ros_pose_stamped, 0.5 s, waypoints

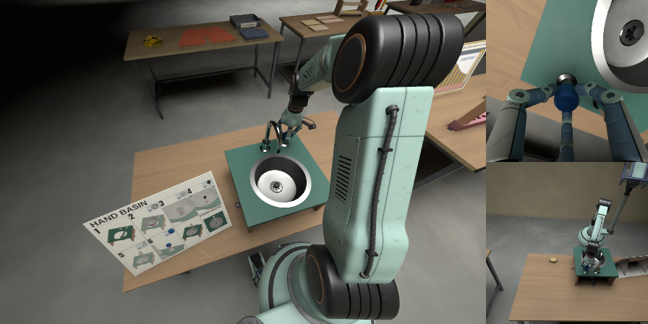R 486 -149 233, -1 1 -100, 0 100 1, 31, tips 0 -23 146, 20 11 146, -21 12 146. Base. Camera 41 190 784, 54 -16 -83, -28 -96 0
pose: {position: {x: 0.4863, y: -0.1488, z: 0.2328}, orientation: {x: 0.001, y: -1.000, z: -0.003, w: 0.005}}
gripper: {position: 0.0306}
thumb: {thumb_x: 0.0000, thumb_y: -0.0235, thumb_z: 0.1459}
index: {index_x: 0.0198, index_y: 0.0109, index_z: 0.1460}
middle: {middle_x: -0.0206, middle_y: 0.0119, middle_z: 0.1457}
base: {forward: 0.0000, left: 0.0000, turn_left: 0.000}

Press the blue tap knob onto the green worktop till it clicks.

pose: {position: {x: 0.4857, y: -0.1491, z: 0.2240}, orientation: {x: 0.001, y: -1.000, z: -0.003, w: 0.005}}
gripper: {position: 0.0152}
thumb: {thumb_x: 0.0000, thumb_y: 0.0055, thumb_z: 0.1289}
index: {index_x: -0.0152, index_y: -0.0102, index_z: 0.1200}
middle: {middle_x: 0.0145, middle_y: -0.0081, middle_z: 0.1197}
base: {forward: 0.0000, left: -0.0002, turn_left: 0.000}
